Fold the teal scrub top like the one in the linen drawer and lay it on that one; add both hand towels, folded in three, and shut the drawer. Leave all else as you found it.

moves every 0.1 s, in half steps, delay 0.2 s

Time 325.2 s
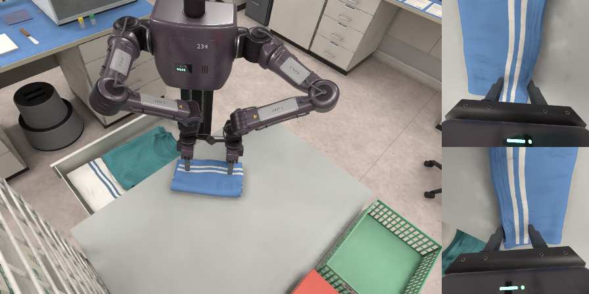C552 R486754422499598482497482402054e431646408 L530754419500598483503517598054e597651426

R498498504503500499500
hold
R499500502
hold
hold
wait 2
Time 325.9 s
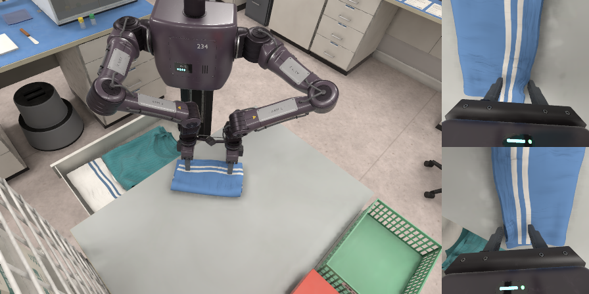C552 R486754423499599486497486401054e429646408 L530754420500599486503514599054e597651426

L497500501
L496500500
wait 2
L499500502
hold
R500502504500500500503 L500502504500500500503
R501510507 L499508511
R501516507 L499516511
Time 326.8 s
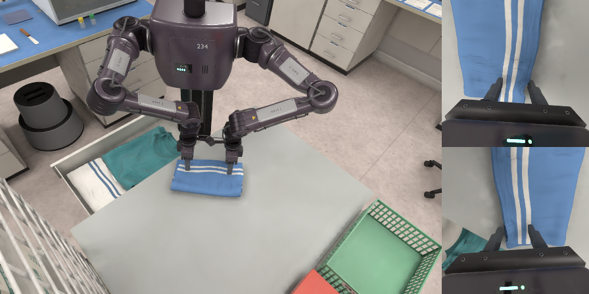C552 R486755423499599486497486401054e430646408 L530754419500599485503515599054e597652425

R499520506 L499520506
R499516502498500499496 L497516501500500500496
R500508496496500500500 L497506496498500499500
R499506493496500500487 L499506493496500500487
R498506490496500500500 L498506490495500502500
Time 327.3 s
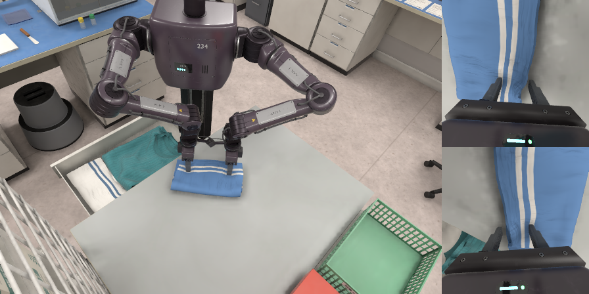C552 R486758424499599485497485401057e431648408 L530758421500599486503514599057e596654425

R499506488494500499481 L498506490496500500491
R498506490494500499500 L498506490494500499500
R498504490495500502490 L499504493494500499493
R499506488495502502490 L499504488
R498504495496500500495 L500504491496500500494
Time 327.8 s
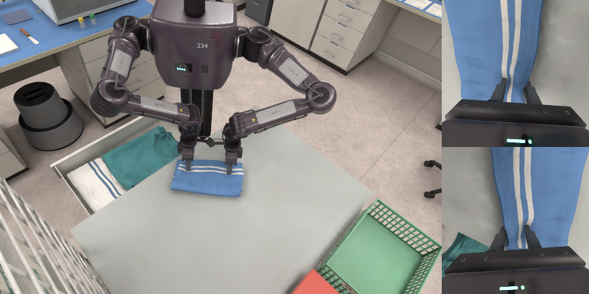C552 R486758422499598481497481402032e432649408 L530758419500598481503519598032e597654426

R498504490494500499500 L498504490493500501500
R497504488494500499490 L499504493496500500494
R497504488494500499500 L501502489496498500500
R497504492496500500490 L500502491496498500492
R498502490495500502500e508496497 L500504491496500500500
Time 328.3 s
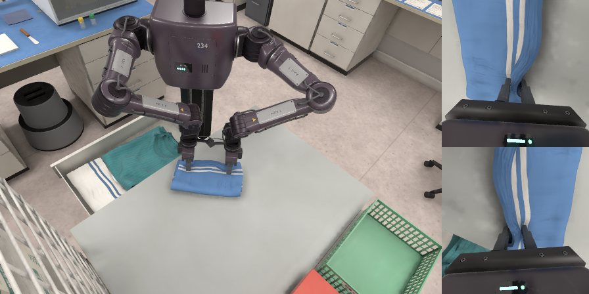C552 R486758420499597477497477403020e432648408 L530758417499597477503523597019e597654426

R497502492497500501493e506496501 L499504493496500500493
R498504490497500501493e503498499 L501502489498500499493
R497504492500500500495 L500504491500500500495
R498504495500500500495 L502504492498498499495
hold
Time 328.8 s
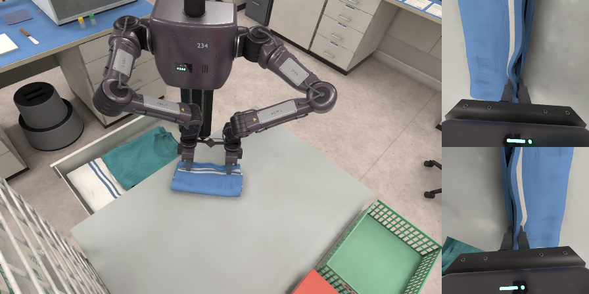C552 R486757418499596474497474404008e433647408 L530757416499597475504525597009e597654427

hold
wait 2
R499500497 L503502495
R499494497 L503496495
R499488497 L503488495
R499482497 L502482496
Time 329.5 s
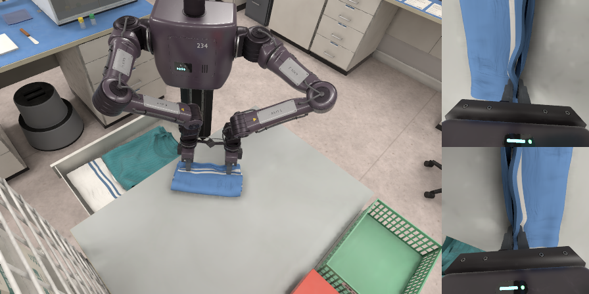C552 R486757418498597474498474403008e433647408 L529757416499597474503526597008e598654427

R498476499 L501476498
R497472501 L500472500
R498470499 L499472497e498480495
R497470496 L498470495
R497470492 L498468490501500498500
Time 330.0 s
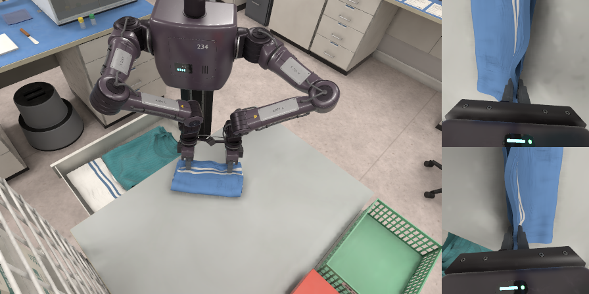C552 R486751417499597474497474403007e432643408 L530751414499597474503526597008e598650426

R497468488 L497468488
R497466483501500498500e486468502 L496466485
R498464481503500499500e483470503 L498464481502500501500
R498462477 L498462477
R496462476 L499464475
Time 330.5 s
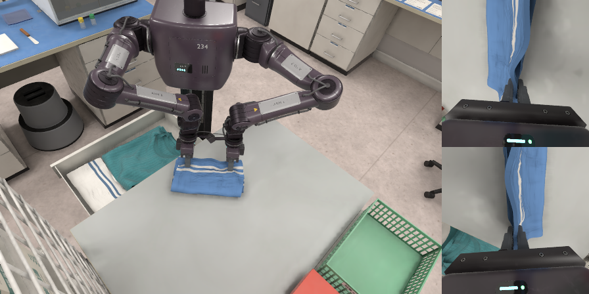C552 R486742413499597475497475403007e428636408 L530742410499597475503525597008e598645426

R496470480 L499470479
R498478486 L496478485
L498488495
hold
hold
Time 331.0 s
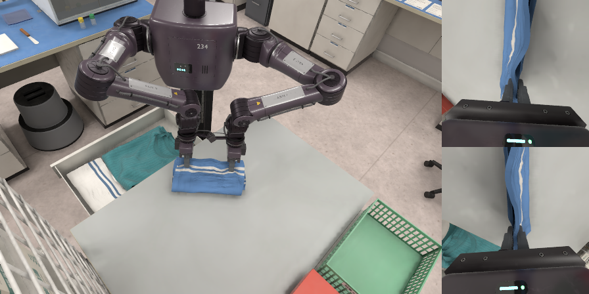C552 R486734407499597475497475403007e425631409 L530734405499597476502524597008e599641427

hold
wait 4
R499488497 L497490496501502498500
R497478492 L497478492
R497468488 L499468488
R498462486 L498462486
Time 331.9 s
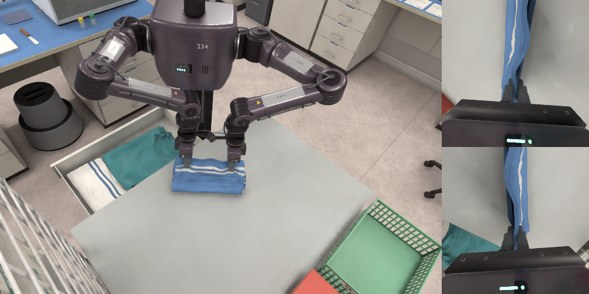C552 R486733407499597475497475403007e424630409 L530733404499597476503524597008e598640426

R498460486 L498460486e496476498
R497460483 L498460486e497462501
R497460483e491472509 L497460483e494458499
R497460483e497462512 L496460485e494460499
R497468488e500462509 L497468488e492464503
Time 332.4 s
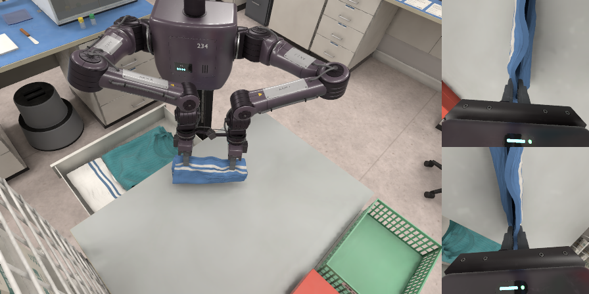C552 R486723402499597475497475403007e421623411 L530723400499597476503524597008e598632427

R498480495e501474507 L499480493e495476502
R499488497e502486505 L499488497
hold
hold
hold
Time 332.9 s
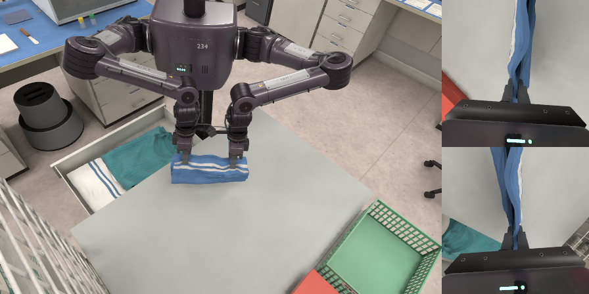C552 R486717399499597475497475403007e421617413 L529717397499597476503524597008e597626427

hold
hold
hold
hold
hold
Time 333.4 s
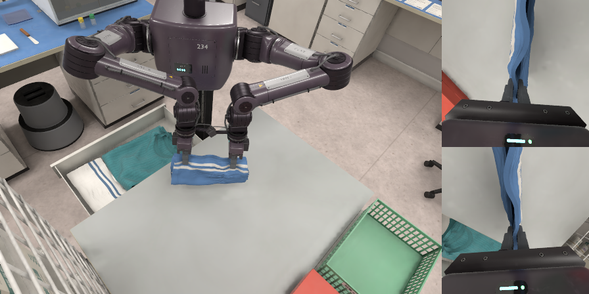C552 R486717399499597475497475403007e421617413 L529717397499597476503524597008e597626427

hold
hold
hold
hold
hold
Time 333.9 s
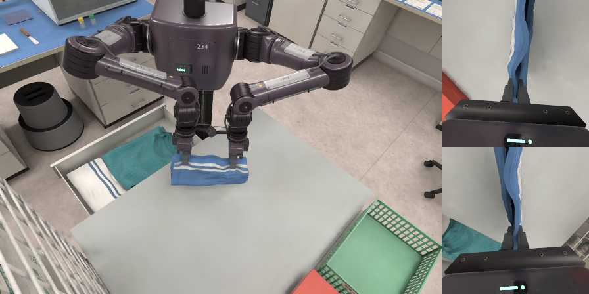C552 R486717399499597475497475403007e421617413 L529717397499597476503524597008e597626427

hold
B500500496
B500500487
B500500475
B500500463
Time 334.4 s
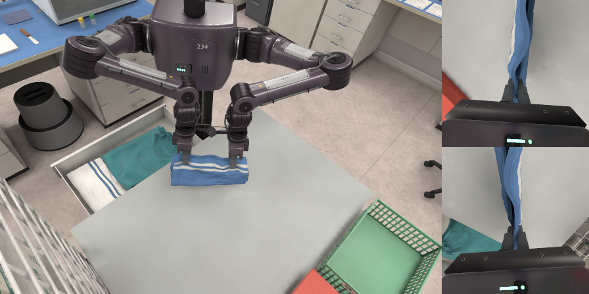C552 R485717399499597475496475403007e420617414 L529717396499597476504524597008e596626426

B500500453
B500501444
B500501437
B500500431
B500500427
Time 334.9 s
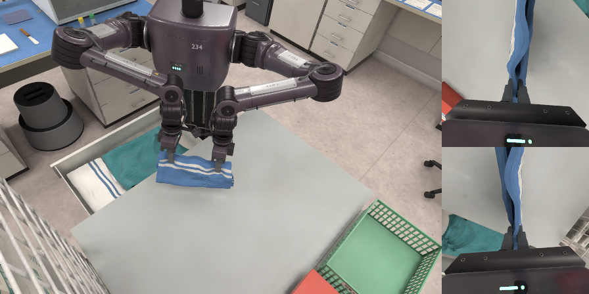C552 R468717401495597476480475405007e405617429 L511717391495597476520524595008e581626407

B500501424
R498498504500502500500 B500501423
B500500426
B500500429
B500501434
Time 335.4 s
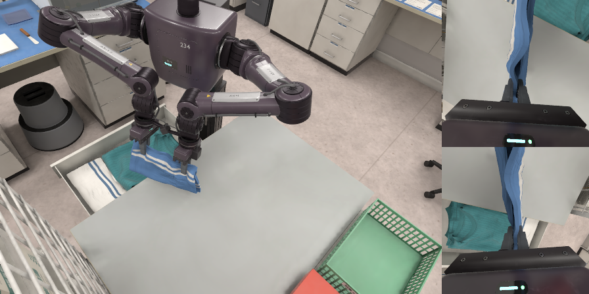C552 R442717412488597479454475415007e389617456 L479717390489597479547524585008e551626385

B500501441
B500500449
B500500459
B500500470
B500500481
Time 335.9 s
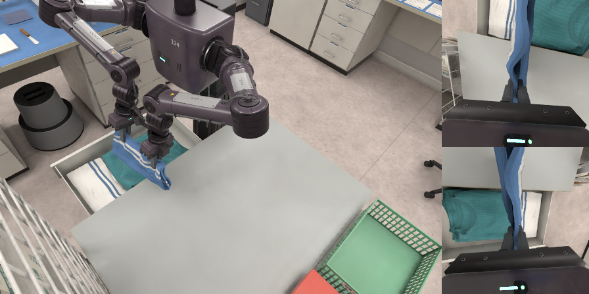C552 R423717425483597482436475428007e382617478 L455717395484597482565524572008e525626374

hold
hold
hold
B500500499
hold
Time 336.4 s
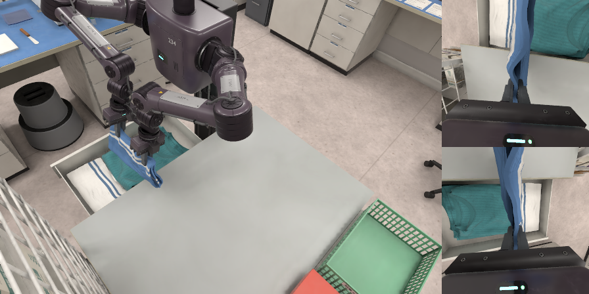C552 R420717428482597483432475431007e382617482 L450717397483597483568524569008e521626373

R496498505 L496498505
R484498506 L482498505
R468498507 L469498505
R454500508497504501500 L453498506497504501500
R445500509 L444500506
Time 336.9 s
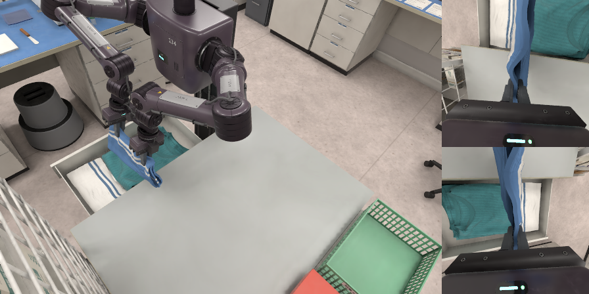C552 R418717428482597483432475431007e380617485 L448717397483597483568524569008e517626373

R443500508499504502500 L442500505499504502500
R446500505499504502500 L443498503499504502500
R447500503497504501500 L446500500499504502500
R448500501497504501500 L449500500499504502500
R449500500499504502500e489500522 L447500499496504503500e456496512
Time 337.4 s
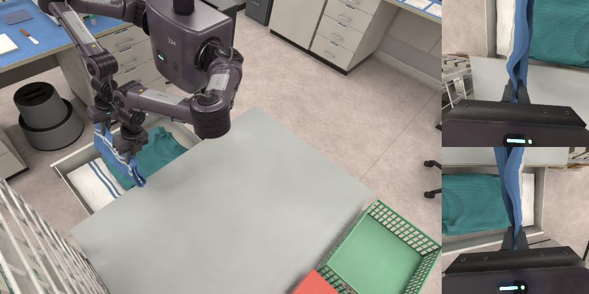C552 R403717429481597482431474433007e374618494 L432717397482597482570525567008e503626375

R451500496499504502500e492502516 L449500495
R452500494497504501500e492504516 L453500492499504502500
R454504493e494506513 L453502492499504502500
R454504489497502501500e494510508 L453506491
R454510489e496508505 L454510489
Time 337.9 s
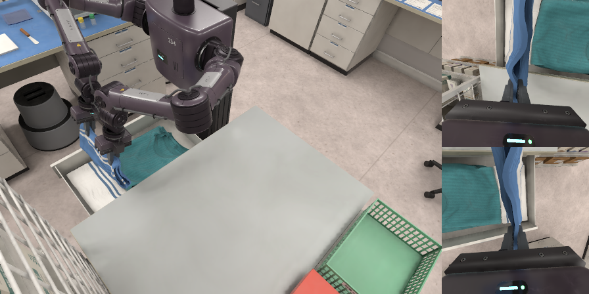C552 R388718428480596482429473435007e371618500 L418718395480596482571527565008e493626378

R454516489499502502500e496512498 L455514487496500503500
R458520486498502504500 L456520485
R458524486 L459526484
R457528483496500503500 L459530484498502504500
R458532482 L460532482
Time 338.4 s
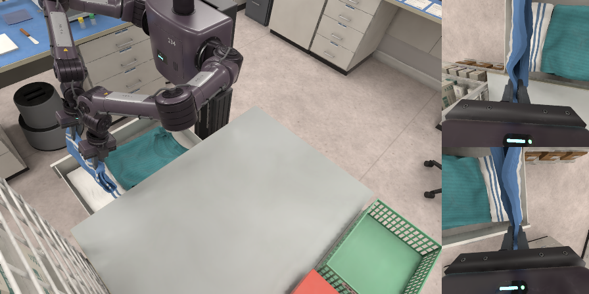C552 R376723424478596481429471436007e370622500 L404722392479596480571529564008e483630381

R462532482 L462530482
R472524484 L472524484497500501500
R484514492 L485516490
R495504497 L495506497
hold
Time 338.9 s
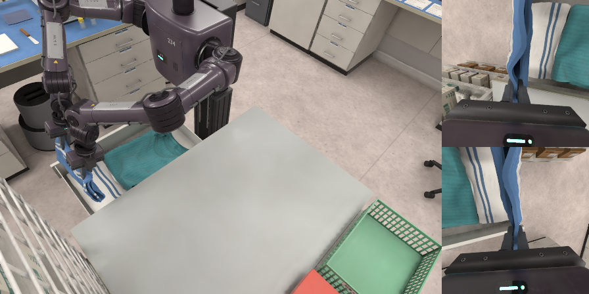C552 R365731419478595480429470436007e370627497 L394731387478595479571530564008e476635385

hold
L504498502499500502500
R502498501499500502500
L503498499
R502498501
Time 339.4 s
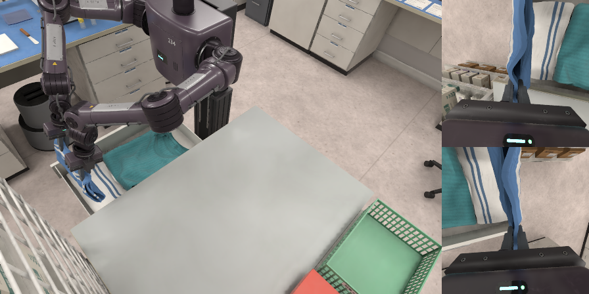C552 R365731419477595480429470436007e370627497 L394731387477595479571531564008e476636385

hold
hold
R504498500 L504498500
hold
L504496500
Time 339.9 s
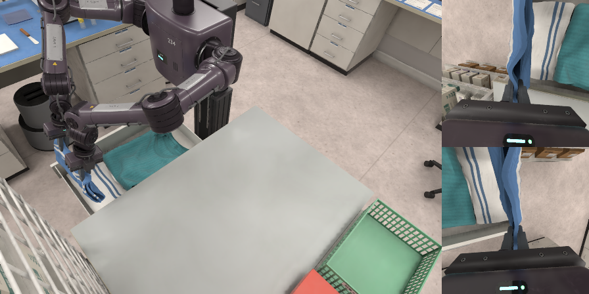C552 R365731419477595480430469436007e370627497 L394731386477595479571531564008e476636385

hold
hold
hold
hold
hold
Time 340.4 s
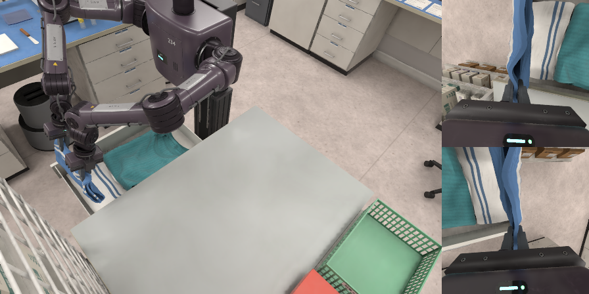C552 R365731419477595480430469436007e370628497 L394731386477595479571531564008e476635384

hold
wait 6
R498504504 L498506504
R496512505 L496514505
R496522505e495528502 L496522503
R496528503e495536497 L496528500
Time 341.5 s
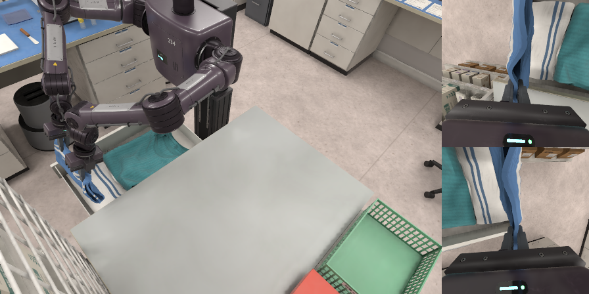C552 R365732419477595480430469436007e370628497 L394732387477595479571531564008e475636385

R499530502e499528493 L496530498
R502530501e502520492 L497528496
R502528501e503518490 L496530494
R501526498 L493526492
R497524496 L489524490
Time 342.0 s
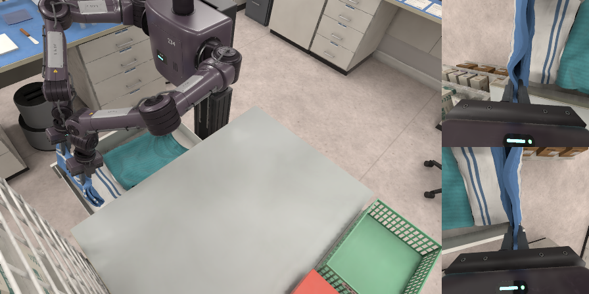C552 R364741419477595480430469436007e369635496 L392740386477595479571531564008e473641387

R495524493 L486522484
R493522492 L485522481
R491520491 L485522481
R494520490 L489522486
R496524494e504530491 L495524491
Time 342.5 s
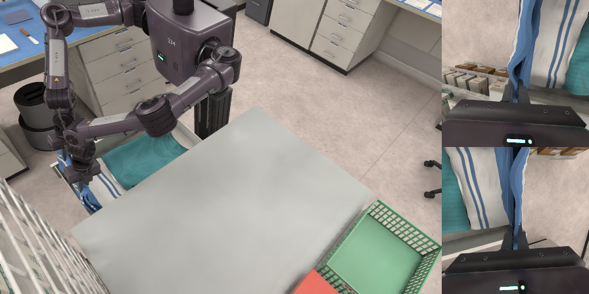C552 R362748418477595480430469436007e370640493 L388747382477595479571531564008e469647390

R501526498e501534498 L500526496
R502526501e504532495 L504526500e489514513
R504522502e504522495 L505520503
R504516502e504514495 L505514503
Re504506491
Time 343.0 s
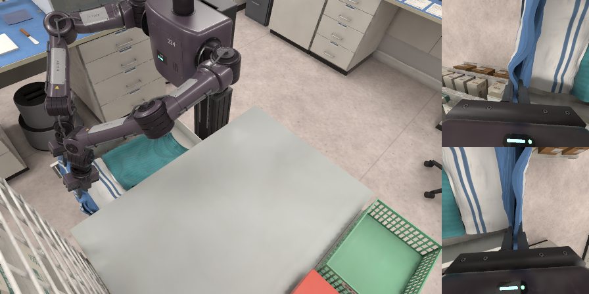C552 R361755416477595480430469436007e371646492 L386755380477595479571531564008e467650392

L504502500
hold
hold
hold
hold
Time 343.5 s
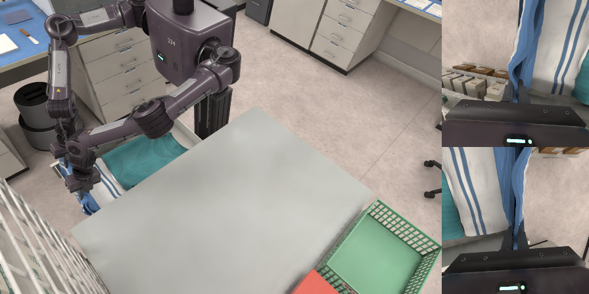C552 R361757416477595480430469436007e371647491 L387757380477595479571531564008e467651392

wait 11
R504504502 L507502504
R506510505 L512508508
R510516507 L515516510
R512518508 L519520511
R513520509 L520520514
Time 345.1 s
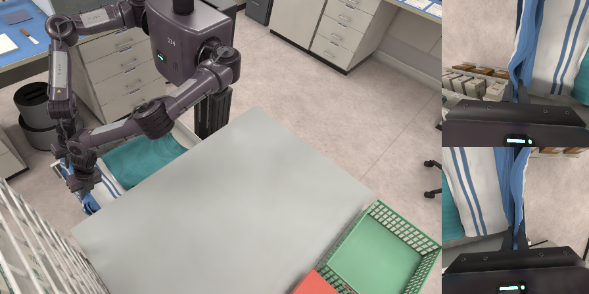C552 R362758417477595480430469436007e371648491 L388758381477595479571531564008e468652392

R513520509 L520520514
R515518510 L521520517
R515516510498502499500 L522518515
R516518512 L522516515
R516518512 L522516515
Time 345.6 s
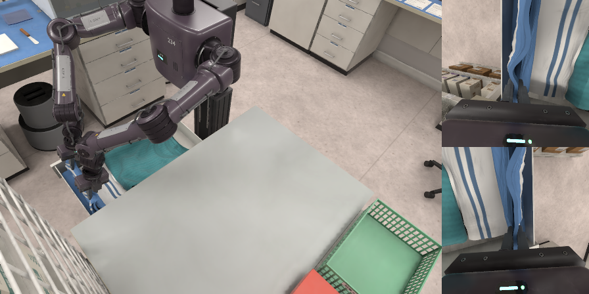C552 R365764419477595480430469436007e372651492 L393764385477595479571531564008e470655390

R516516512 L523516518
R516514512 L523516518
R517514515 L523516518
R519514516 L523514518
R518514513 L523514518
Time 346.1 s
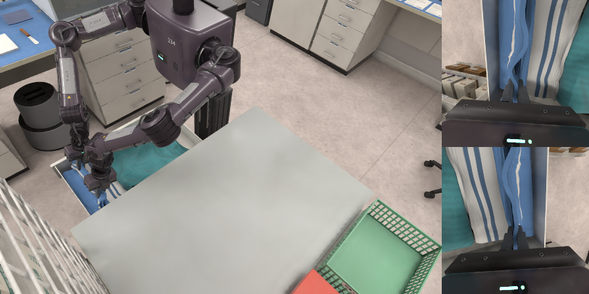C552 R369769422477595479429469436007e372654493 L398769389477595479571531564008e473658389

R518514513 L523514518
R519514516 L523512516e503504499
R519512516 L523512516e503502499
R519510516 L523510518
R517510515 L523510520
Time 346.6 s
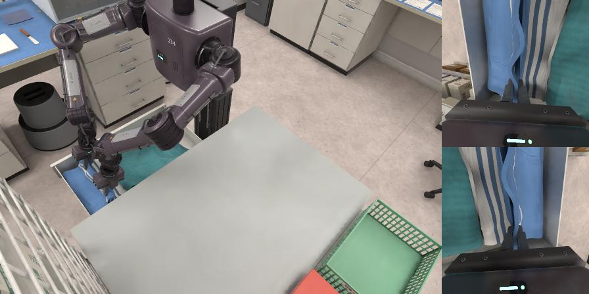C552 R374774426477595479429469436007e372657494 L404774394477595479571531564008e474659388

R516508512 L520508514
R512504508 L514506512
R506500505
hold
hold
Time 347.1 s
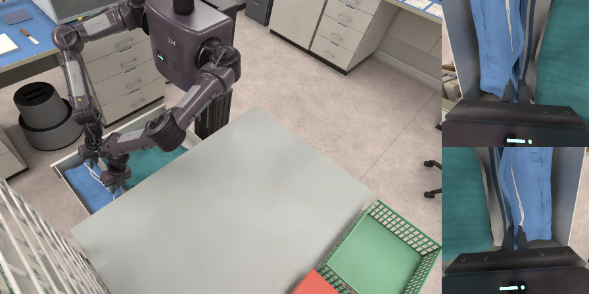C552 R378776429477595479429469436007e371658495 L408776398477595479570531564008e476660387

hold
R505500503504500497513 L507498504504500497512
R510500507504500495525 L512500508505500494524
R511498510505500494500 L513498509505500494500
R510496512505500494520 L511496510505502494526
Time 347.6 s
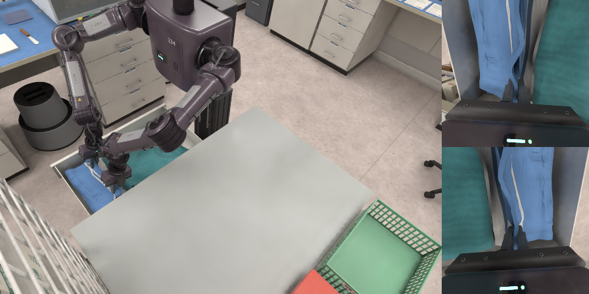C552 R379776430479596481429472436014e372658494 L410776399480596481571528565008e476660387

R508492506504500495500 L507492508504502495500
R508490506504500495500 L505492507504500497500
L505494503
hold
L502498501
